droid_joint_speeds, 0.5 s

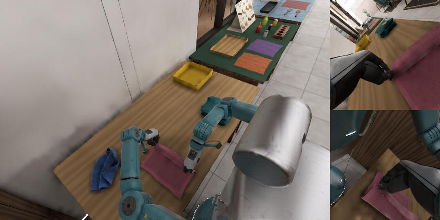R joints 66 29 -72 130 66 -71 2, 313 12 905, 0 0 -100, -1 100 0, 0, tips 14 40 125, 21 49 125, 3 52 126. L joints 80 16 -68 67 93 -70 -48, 558 9 904, 1 0 -100, 1 100 0, 0, tips 18 -42 122, 22 -57 125, 4 -52 124. Torso joints 267. Base. Camera 167 311 1719, 45 -49 -75, -78 -62 -7

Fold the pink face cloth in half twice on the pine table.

[0.03, -0.28, -0.13, -0.27, -0.02, 0.05, -0.11, 1.00, 0.000, 0.000, 0.000, 0.000, 0.000, 0.000, 0.000, 0.000, 0.000, -0.07, 0.14, 0.05, -0.03, 0.10, -0.12, -0.32, 1.00, 0.000, 0.000, 0.000, 0.000, 0.000, 0.000, 0.000, 0.000, 0.000, 0.000, 0.000, 0.000, 0.000]
